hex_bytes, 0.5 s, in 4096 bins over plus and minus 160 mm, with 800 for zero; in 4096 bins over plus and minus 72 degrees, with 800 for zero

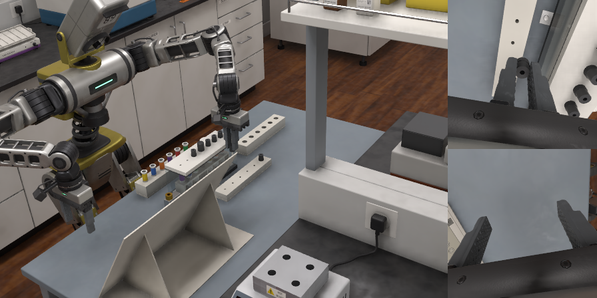R -452 950 1265, 0 100 0, -79 0 61, 80. L -38 925 1586, 0 100 0, -80 0 60, 15. Base. Camera 1071, -3 51 86, 100 7 0

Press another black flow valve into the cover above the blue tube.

800800800800800800443BFFAD5682800800800F06800800800
